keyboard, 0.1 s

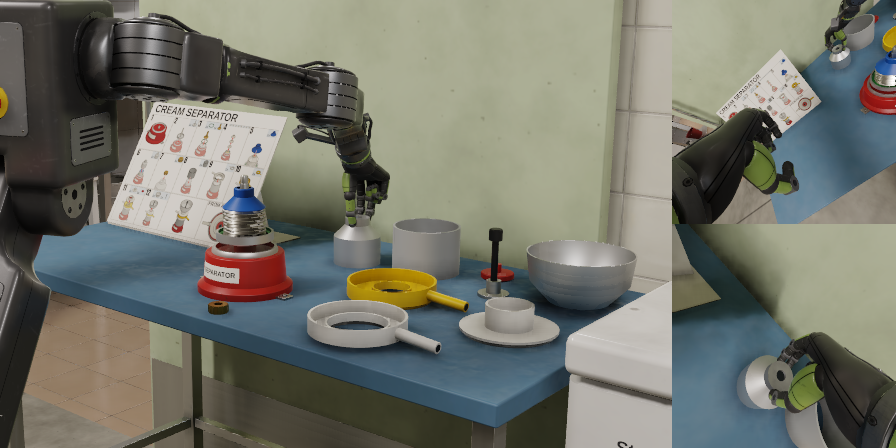R 49 433 1971, 0 100 0, 40 0 92, 40, tips 15 17 124, 24 72 125, 6 71 125, -10 40 60, -21 40 54. L -468 210 1916, 0 100 -1, -72 -1 -70, 25, tips 16 -19 106, 17 -74 107, 7 -43 74, -10 -40 66, -21 -40 59. Base. Camera 524, 0 22 98, 100 -1 0

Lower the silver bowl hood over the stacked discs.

R> r1 x15
